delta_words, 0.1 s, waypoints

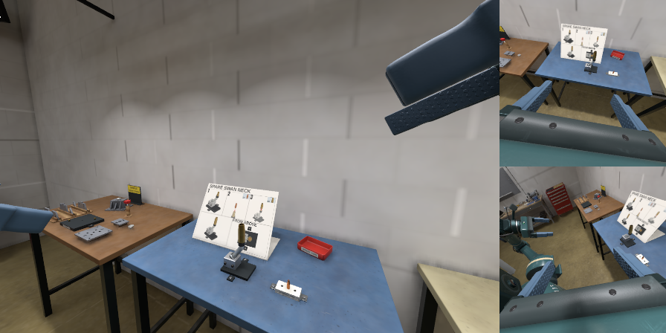R 115 -26 133, -74 45 50, 60 9 80, 110. L -262 64 183, 23 52 82, 92 17 -37, 110. Base. Head 24 8. Camera 505, 0 14 99, 100 0 0

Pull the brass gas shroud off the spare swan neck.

R right 0 L right 0 B558559527
